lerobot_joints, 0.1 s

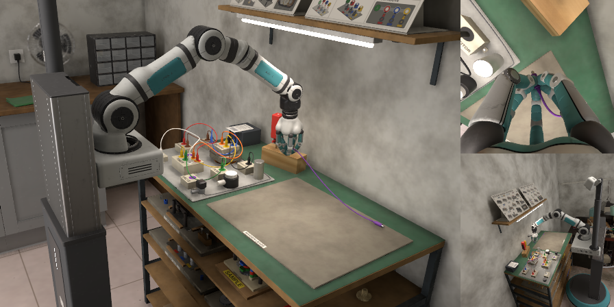R joints 1 52 72 5 50 82, 749 8 137, 11 7 -99, 7 -100 -6, 7, tips 0 -10 142, 9 -3 146, 7 8 145, -9 9 144, -11 -4 146. Torso joints 750. Base. Camera -358 -1290 817, 50 78 -38, 85 -53 2
{"j1.pos": 0.9, "j2.pos": 52.3, "j3.pos": 71.7, "j4.pos": 5.2, "j5.pos": 49.9, "j6.pos": 82.2, "grip.pos": 4, "thumb_x.pos": 0.0, "thumb_y.pos": -10.3, "thumb_z.pos": 141.6, "index_x.pos": 9.1, "index_y.pos": -3.0, "index_z.pos": 145.7, "middle_x.pos": 7.2, "middle_y.pos": 8.1, "middle_z.pos": 144.9, "ring_x.pos": -9.1, "ring_y.pos": 9.1, "ring_z.pos": 144.4, "little_x.pos": -10.7, "little_y.pos": -4.0, "little_z.pos": 146.3, "t1.pos": 750.1, "forward.pos": 0.0, "left.pos": 0.0, "turn_left.pos": 0.0}

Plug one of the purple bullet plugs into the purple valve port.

{"j1.pos": -3.3, "j2.pos": 42.7, "j3.pos": 83.6, "j4.pos": -2.6, "j5.pos": 48.0, "j6.pos": 89.8, "grip.pos": 20, "thumb_x.pos": 0.0, "thumb_y.pos": 9.3, "thumb_z.pos": 126.8, "index_x.pos": -31.0, "index_y.pos": 10.8, "index_z.pos": 100.8, "middle_x.pos": -19.8, "middle_y.pos": -24.9, "middle_z.pos": 100.9, "ring_x.pos": 19.7, "ring_y.pos": -21.9, "ring_z.pos": 102.5, "little_x.pos": 32.2, "little_y.pos": 13.6, "little_z.pos": 96.4, "t1.pos": 750.0, "forward.pos": -0.1, "left.pos": -0.1, "turn_left.pos": 0.0}
